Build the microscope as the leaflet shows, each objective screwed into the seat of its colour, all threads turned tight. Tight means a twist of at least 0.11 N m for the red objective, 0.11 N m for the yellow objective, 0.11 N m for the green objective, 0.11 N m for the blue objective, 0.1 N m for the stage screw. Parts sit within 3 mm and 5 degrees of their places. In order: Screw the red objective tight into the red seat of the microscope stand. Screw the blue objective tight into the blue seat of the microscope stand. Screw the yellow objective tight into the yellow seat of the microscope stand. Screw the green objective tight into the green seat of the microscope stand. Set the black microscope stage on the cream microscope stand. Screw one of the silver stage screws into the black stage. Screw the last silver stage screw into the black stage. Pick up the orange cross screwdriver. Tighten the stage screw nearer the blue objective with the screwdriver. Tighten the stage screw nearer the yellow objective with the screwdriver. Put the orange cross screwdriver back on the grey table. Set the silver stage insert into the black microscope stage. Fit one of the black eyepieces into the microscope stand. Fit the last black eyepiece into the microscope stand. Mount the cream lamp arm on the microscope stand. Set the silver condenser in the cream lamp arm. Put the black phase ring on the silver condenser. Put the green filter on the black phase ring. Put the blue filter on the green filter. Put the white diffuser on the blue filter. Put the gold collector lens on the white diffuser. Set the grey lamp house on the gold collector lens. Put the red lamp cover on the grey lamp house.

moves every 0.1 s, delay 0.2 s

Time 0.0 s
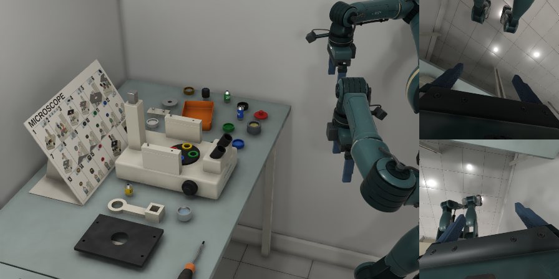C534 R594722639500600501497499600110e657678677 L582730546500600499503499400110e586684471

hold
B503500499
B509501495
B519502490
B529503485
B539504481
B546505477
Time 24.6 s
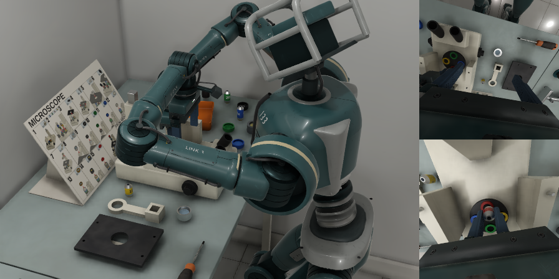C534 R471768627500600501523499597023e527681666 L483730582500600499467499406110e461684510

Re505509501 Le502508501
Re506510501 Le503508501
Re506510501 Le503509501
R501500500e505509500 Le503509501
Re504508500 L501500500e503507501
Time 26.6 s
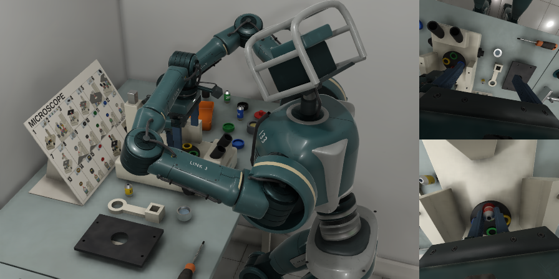C534 R470770627500600501523499597023e529690666 L483730582500600499467499406110e463691511

R500502500500521500500e499502500
R500502500500542500500e499502500
R500502500500551500500e499502500
R500502500500552500500e499502500
R500502500500552500500e499501500
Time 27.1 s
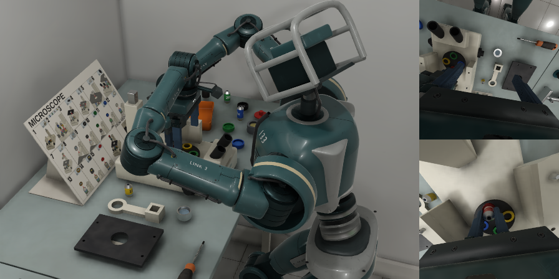C534 R470770627500600501558499582023e529690666 L483730582500600499467499406110e463692511

R500502500500553500500e499501500
R500502500500552500500e499501500
R500502500500552500500e500501500
R500502500500553500500e500501500
R500502500500553500500e500501500
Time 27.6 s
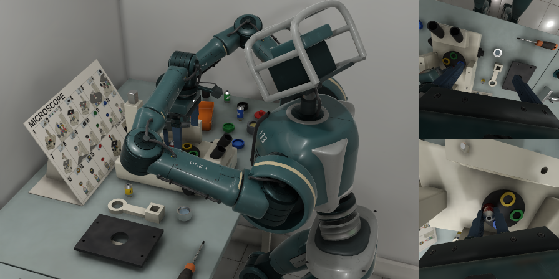C534 R470770626500600501600500502023e529691666 L483730582500600499467499406110e463691511

R500502500500553500500e499501500
R500502500500553500500e499501500
R500502500500552500500e500500500
R500502500500549500500e500500500
R500502500500531500500
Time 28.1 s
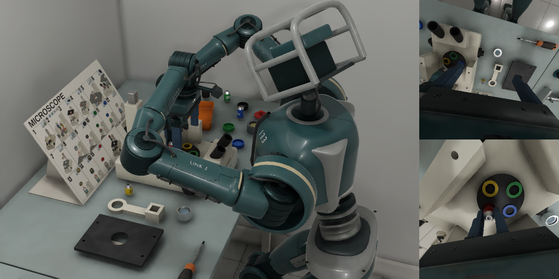C534 R470771627500600501559501419023e528691666 L483730582500600499467499406110e463691511

R500502500500512500500
hold
hold
R500500500
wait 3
R500501500500499500510
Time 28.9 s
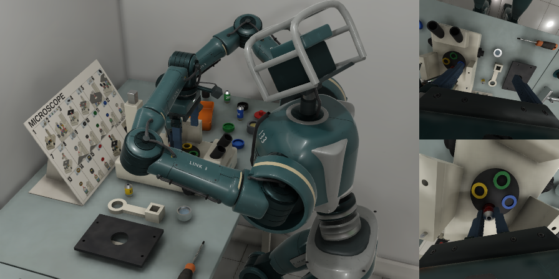C534 R470771627500600501526501403023e529690665 L483730582500600499467499406110e463692511

R500502500500495500500
R501502500500476500500
R500501500500457500500
R500500500500447500500e501509505
R500500501500445500500
R500500500500444500500
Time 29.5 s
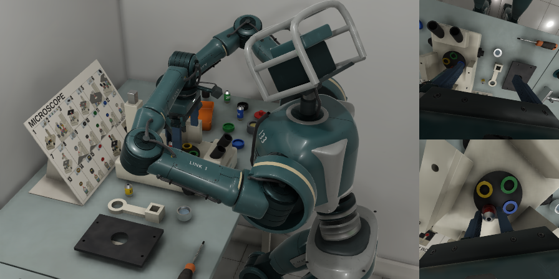C534 R470771626500600501556501417033e528691666 L483730582500600499467499406110e463691511

R500500500500444500500
R500500500500445500500
R500501500500446500500
R500500500500445500500
R500500500500445499500
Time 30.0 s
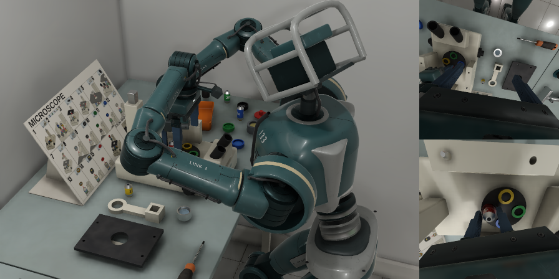C534 R470771627500600501600500504033e529694668 L483730582500600499467499406110e463691511

R500500500500445499500
R500500500500445500500
R500500500500445500500
R500500500500444500500
R500500500500445500500
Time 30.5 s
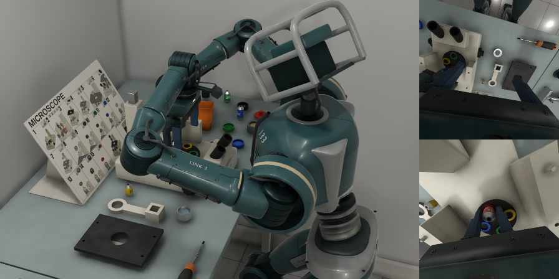C534 R470771627500600501551499586033e529695668 L483730582500600499467499406110e463691511

R500500500500448500500
R500500500500467500500
hold
hold
hold
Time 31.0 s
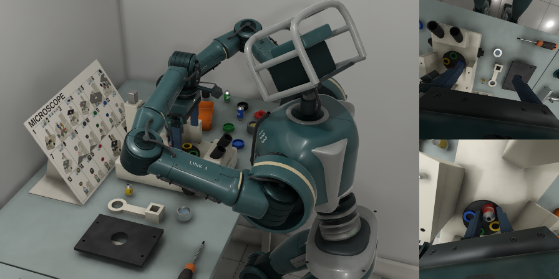C534 R470771627500600501465499594033e529695668 L483730582500600499467499406110e463691511

R500500500500501500467
R500500500500506500500e499495497
R500500500500524500500
R499500500500543500500
R499500500500552500500e499494497
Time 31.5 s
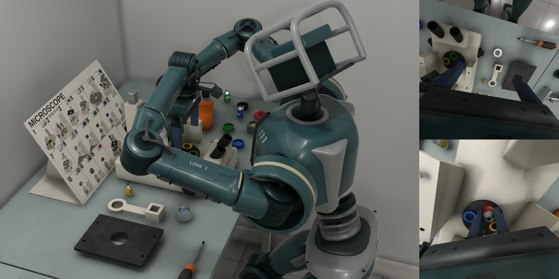C534 R470771627500600501471499596023e529694667 L483730582500600499467499406110e463691511

R499500500500553500500
R499500500500555500500e500496498
R499500500500555500500e501499500
R499500500500555500500e500502501
R499500500500554500500e500500500
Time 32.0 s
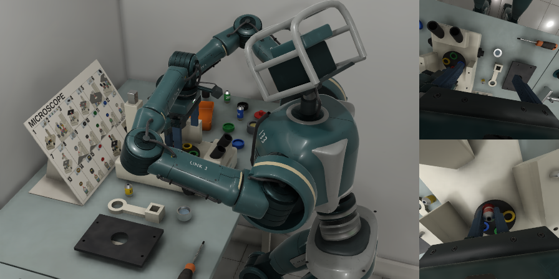C534 R470771626501600501561499579023e528691666 L483730582500600499467499406110e463691511

R499500500500554500500e500500500
R500500500500554500500e500500500
R500500500500555500500e500500500
R500500500500555500500e500500500
R500500500500554500500e500500500
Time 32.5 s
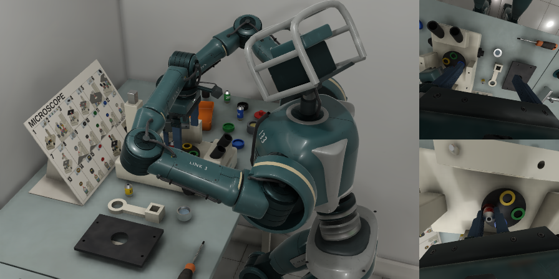C534 R470771626500600501600500493023e528691666 L483730582500600499467499406110e463691511

R500500500500555500500e500500500
R500500500500555500500e500500500
R500500500500551500500e500500500
R500500500500533500500
hold
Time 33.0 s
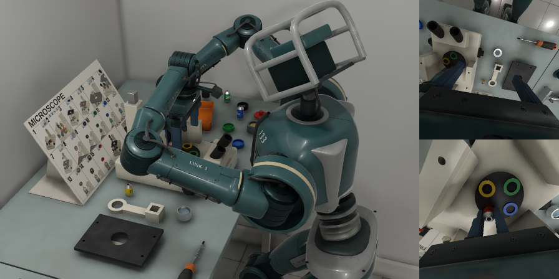C534 R470771626500600501548501412023e528691666 L483730582500600499467499406110e463691511

hold
hold
R500500500500499500510
R500500500500494500509
R500500500500476500500e501505503
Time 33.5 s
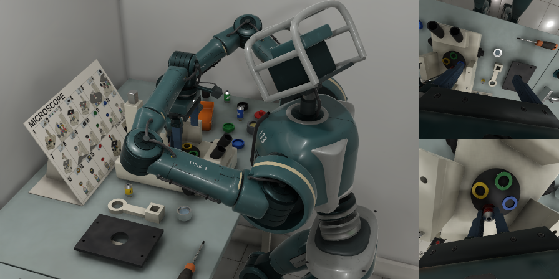C534 R470771627500600501531501405023e528690666 L483730582500600499467499406110e463691511

R500500500500457500500
R500500501500447500500e500509504
R500500501500445500500
R501500500500445500500
R500500500500445500500
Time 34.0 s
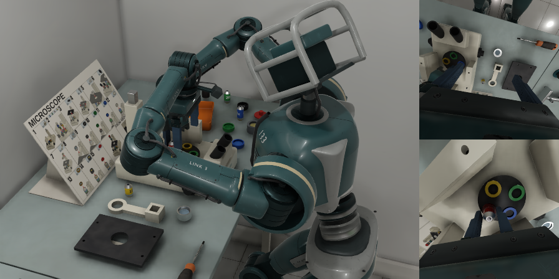C534 R470771626500600501581500442032e529693667 L483730582500600499467499406110e463691511

R500500500500445500500
R500500500500444500500
R500500500500444500500
R500500500500445500500
R500500500500445500500
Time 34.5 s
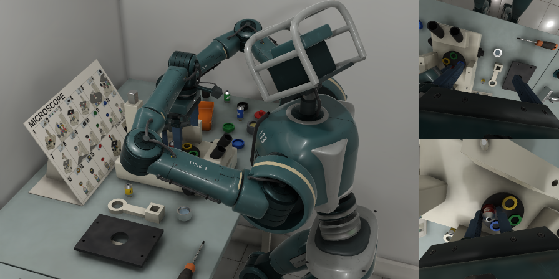C534 R470771626500600501593499538032e529695668 L483730582500600499467499406110e463691511

R500500500500445500500
R500500500500445500500
R500500500500444500500
R500500500500445500500
R500500500500449500500
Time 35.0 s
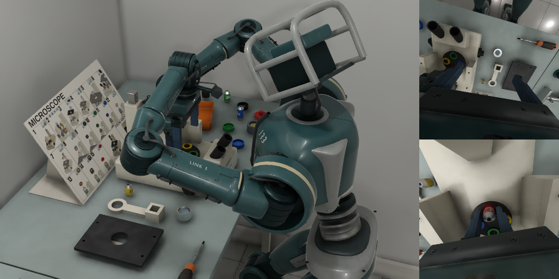C534 R470771627500600501517499598032e529695668 L483730582500600499467499406110e463691511

R500500500500468500500
R500500500500488500500
hold
hold
R500500500500501500468e499496498
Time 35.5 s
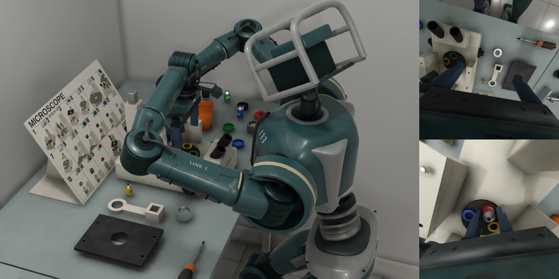C534 R470771627500600501459499591032e529695668 L483730582500600499467499406110e463691511

R500500500500506500500
R500500500500524500500
R500500500500543500500
R499500500500553500500e499493496
R499500500500556500500
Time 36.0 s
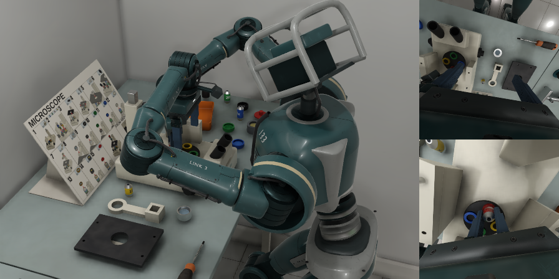C534 R470771627500600501482499598023e529693667 L483730582500600499467499406110e463691511

R499500500500555500500e500497498
R500500500500555500500e500501500
R500500500500555500500e500502501
R500500500500556500500e499501500
R500500500500555500500e500500500
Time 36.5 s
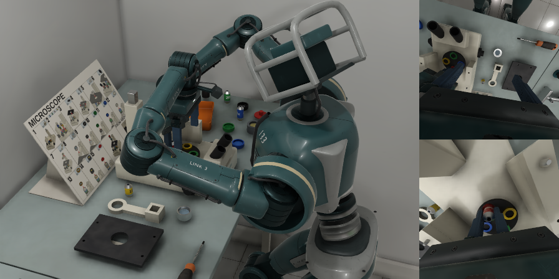C534 R470771626500600501573499568023e529691666 L483730582500600499467499406110e463692511

R500500500500555500500e499500499
R500500500500555500500e499500499
R500500500500555500500e500500500
R500500500500556500500e500500500
R500500500500556500500e500500500
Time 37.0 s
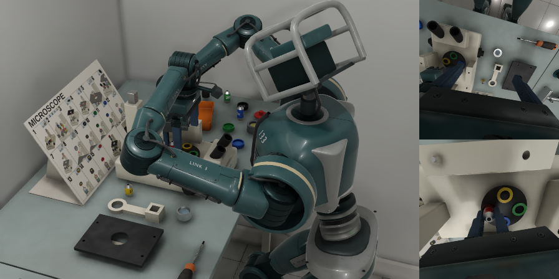C534 R470771626500600501597500475023e529691666 L483730582500600499467499406110e463691511

R500500500500555500500e500500500
R500500500500552500500e500500500
R500500500500533500500
hold
hold
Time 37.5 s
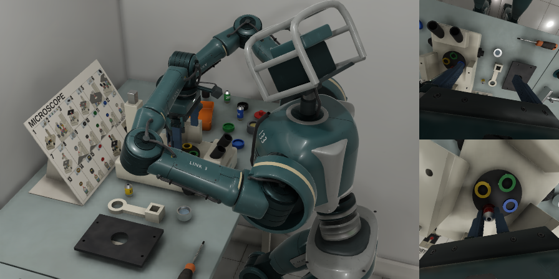C534 R470771627500600501535501406023e528691666 L483730582500600499467499406110e463691511

hold
R500500500500499500510
R500500500500494500509
R500500500500476500500
R500500500500457499500e500508504
R500500500500447499500
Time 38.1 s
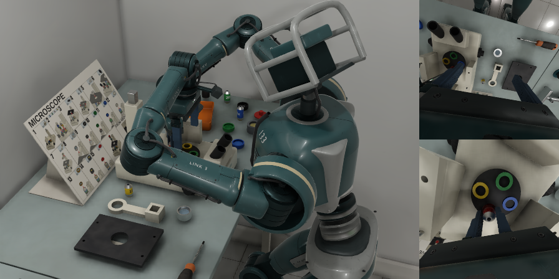C534 R470771627500600501534501406032e528691666 L483730582500600499467499406110e463691511

R500500501500446500500
R500500501500445500500
R501500500500445500500
R500500500500445500500
R500500500499444500500
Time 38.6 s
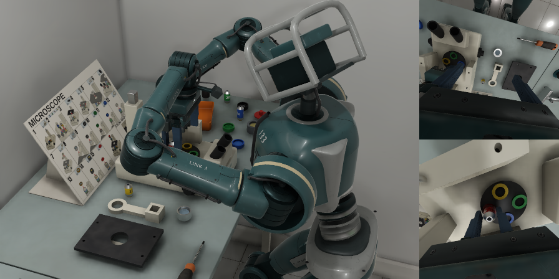C534 R470771627500600501595500468032e528694667 L483730582500600499467499406110e463691511

R500500500499445500500
R500500500500445500500
R500500500500444500500
R500500499500444500500
R500500500500445500500
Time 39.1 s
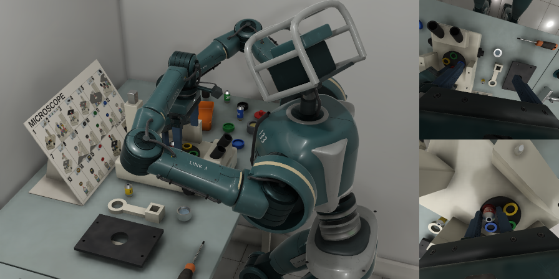C534 R470771627500600501578499563032e529695668 L483730582500600499467499406110e463691511

R500500500500445500500
R500500500500446500500
R500500500500449500500
R500500500500467500500
R500500500500488500500
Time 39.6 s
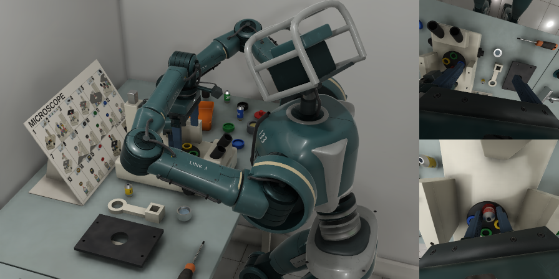C534 R470771627500600501488499599032e529695668 L483730582500600499467499406110e463691511

hold
R500500500500500500500
hold
R500500500500500500468
R500500500500501500500
R500500500500506500500
R500500500500524500500
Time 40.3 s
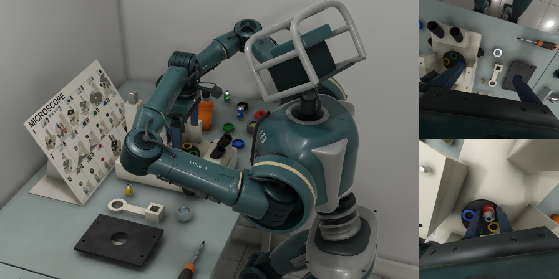C534 R470771627500600501459499591032e529695668 L483730582500600499467499406110e463691511

R500500500500543500500
R499500500501553500500
R499500500500556500500
R499500500500555500500e500496498
R500500500500555500500e500501500
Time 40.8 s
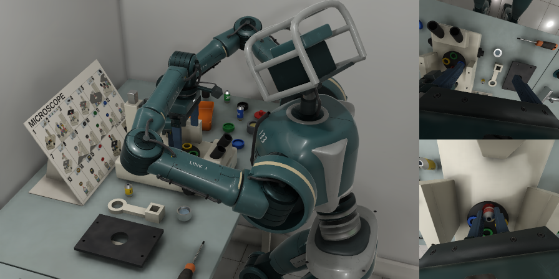C534 R470771627501600501511499599023e528692666 L483730582500600499467499406110e463691511

R500500500500556500500e500502501
R500500500500556500500e500500500
R500500500500555500500e500500500
R500500500500555500500e499500499
R500500500500555500500e500500500
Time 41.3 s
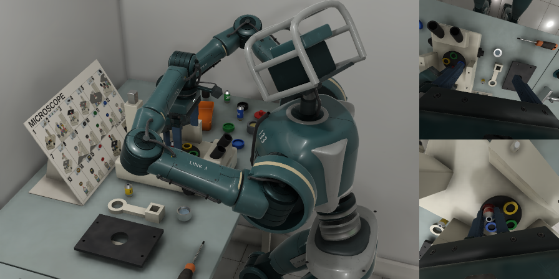C534 R470771626500600501590499543023e529691666 L483730582500600499467499406110e463691511

R500500500500555500500e500500500
R500500500500555500500e499501500
R500500500500556500500e499501500
R500500500500556500500e499500499
R500500500500552500500e499500499
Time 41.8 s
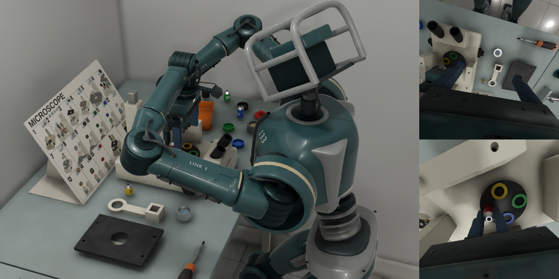C534 R470771626500600501585500447023e528691666 L483730582500600499467499406110e463691511

R500500500500533500500
hold
hold
hold
R500500500500499500510
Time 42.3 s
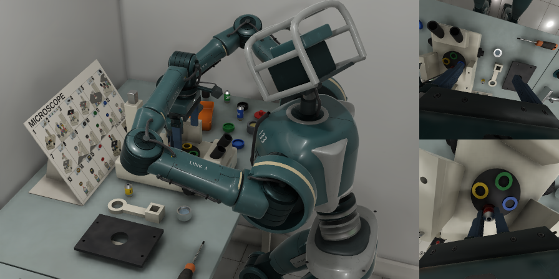C534 R470771627500600501531501405023e528691666 L483730582500600499467499406110e463691511

R500500500500494500509
R500500500500476500500
R500500500500457500500e500507503
R500500500500447500500
R500500501500445499500
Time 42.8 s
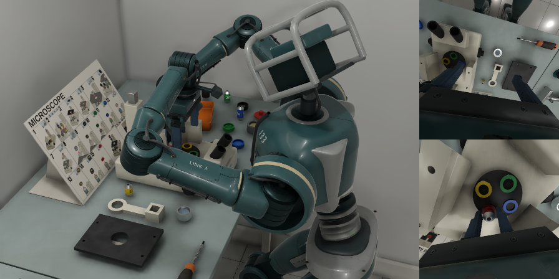C534 R470771626500600501552501415032e528691666 L483730582500600499467499406110e463691511

R500500500500445500500
R500500500500444500500
R501500500500445500500
R500500500500445500500
R500501500500445500500
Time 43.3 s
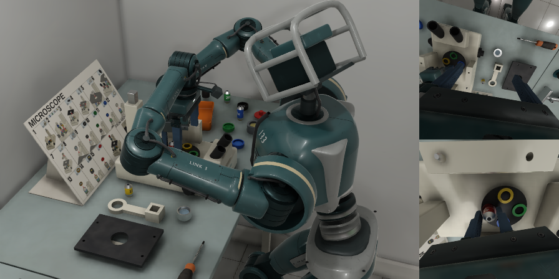C534 R470771626500600501600500498032e529694667 L483730582500600499467499406110e463691511

R500500500500445500500
R500500500500444500500
R500500500500444500500
R500500500500445500500
R500500500500445500500
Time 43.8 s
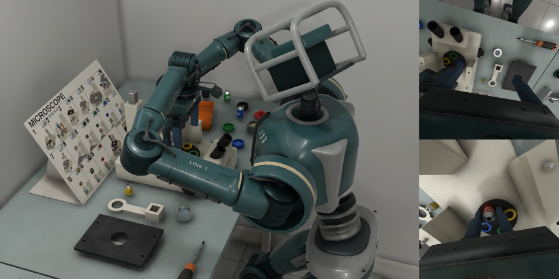C534 R470771626500600501554499584032e529695668 L483730582500600499467499406110e463691511

R500500500500444500500
R500500500500448500500
R500500500500468500500
R500500500500488500500
hold
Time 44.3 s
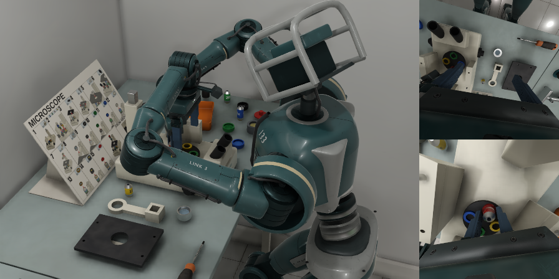C534 R470771626500600501463499593032e529695668 L483730582500600499467499406110e463691511

hold
R500500500500501500468e499496498
R500500500500506500500
R500500500500524500500
R500500500500543500500
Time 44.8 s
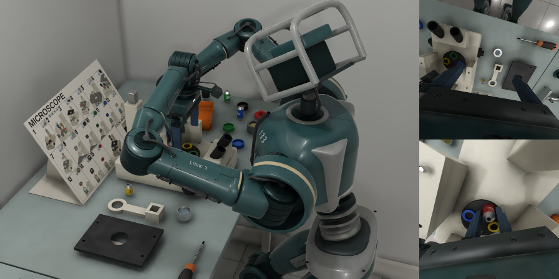C534 R470771627500600501460499592026e529695668 L483730582500600499467499406110e463691511

R500500500500553500500e499494496
R500500500500555500500
R500500500500555499500e499497498
R500500500500555500500e499501500
R500500500500555500500e500501500
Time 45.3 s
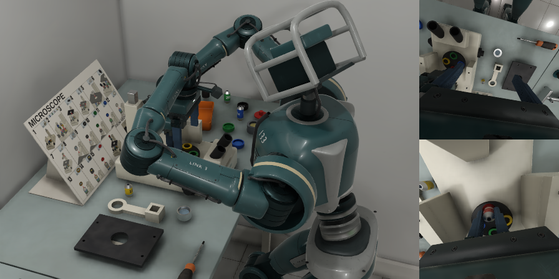C534 R470771627500600501540499591023e529691666 L483730582500600499467499406110e463692511

R500500500500555500500e499500499
R500500500500555500500e500500500
R500500500500555500500e499501500
R500500500500555500500e500500500
R500500500500555500500e500500500
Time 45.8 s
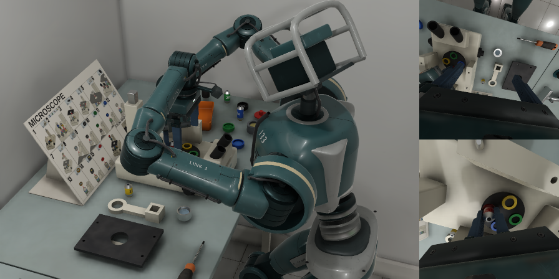C534 R470771627500600501599500515023e528691666 L483730582500600499467499406110e463691511

R500500500500556500500e499500499
R500500500500555500500e500500500
R500500500500556500500e500500500
R500500500500552500500e500500500
R500500500500533500500
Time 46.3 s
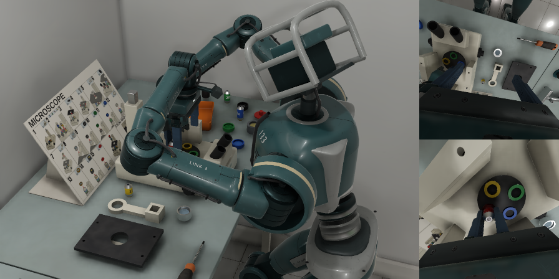C534 R470771627500600501565501424023e528691666 L483730582500600499467499406110e463691511

hold
R500500500500502500500
hold
R500500500500500500510
R500500500500499500500
R500500500500494500500
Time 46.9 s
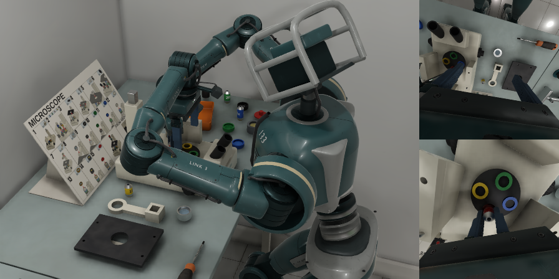C534 R470771627500600501530501405023e528691666 L483730582500600499467499406110e463691511

R500500500500476500500
R500500500500457500500e500508504
R500500500500447500500
R500501501500444500500
R500500500500445500500
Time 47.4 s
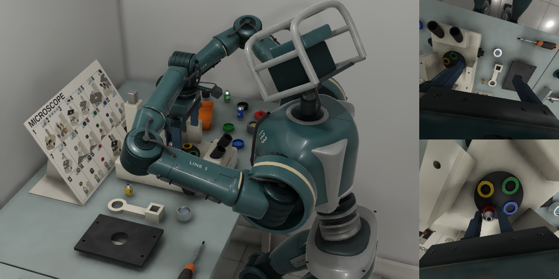C534 R470771626500600501560501420033e528692666 L483730582500600499467499406110e463691511

R500500500500444500500
R500500500500445500500
R500500500500446500500
R500500500500444499500
R500500500500445500500
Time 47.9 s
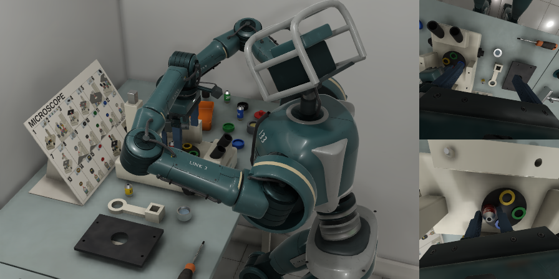C534 R470771627500600501600500508033e529694667 L483730582500600499467499406110e463691511

R500500500500444500500
R500500500500445500500
R500500500500445500500
R500500500500445500500
R500500500500445500500
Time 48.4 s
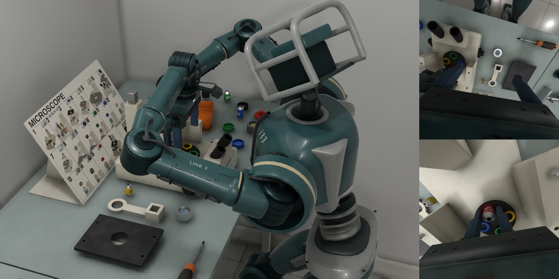C534 R470771627500600501546499589033e529695668 L483730582500600499467499406110e463691511

R500500500500449500500
R500500500500467500500
hold
hold
hold
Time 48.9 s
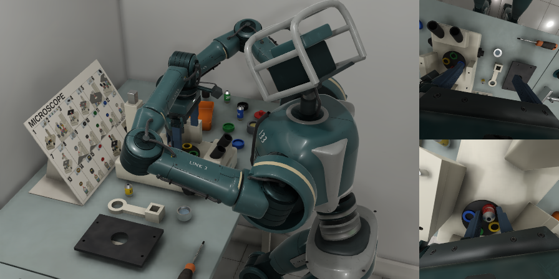C534 R470772627500600501461499592033e529695668 L483730582500600499467499406110e463691511

R500500500500501500467
R500500500500506500500
R500500500500524500500
R499500500500543500500
R499500500500553500500
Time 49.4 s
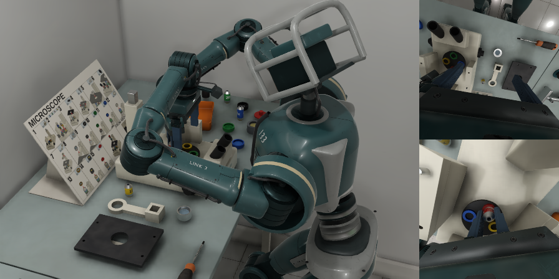C534 R470772626500600501466499594023e529695668 L483730582500600499467499406110e463691511

R499500500500555500500
R499500500500555500500e499496497
R499500500500556500500e500501500
R499500500500556500500e500502501
R499500500500555500500e500500500
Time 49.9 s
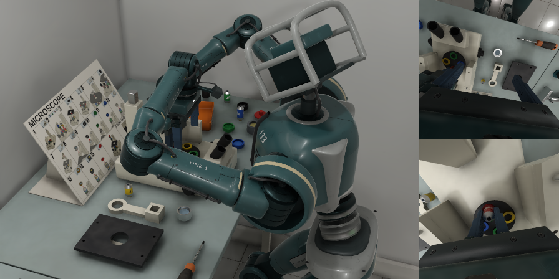C534 R470772626500600501558499582023e528691666 L483730582500600499467499406110e463691511

R500500500500555500500e500500500
R500500500500556500500e500501500
R500500500500555500500e500502501
R500500500500556500500e500500500
R500500500500556500500e499499499
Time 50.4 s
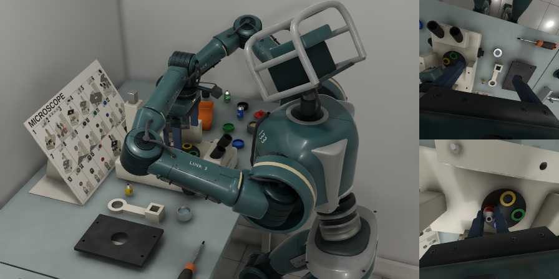C534 R470772626500600501600500494023e528691666 L483730582500600499467499406110e463692511

R500500500500555500500e500500500
R500500500500555500500e500500500
R500500500500552500500e500500500
R500500500500533500500
R500500500500513500500
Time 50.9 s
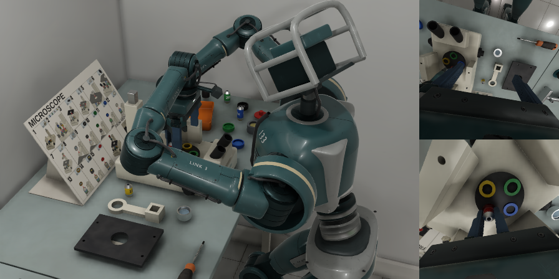C534 R470772627500600501549501413023e528691666 L483730582500600499467499406110e463691511

hold
hold
R500500500500498500510
R500500500500494500509
R500500500500476500500
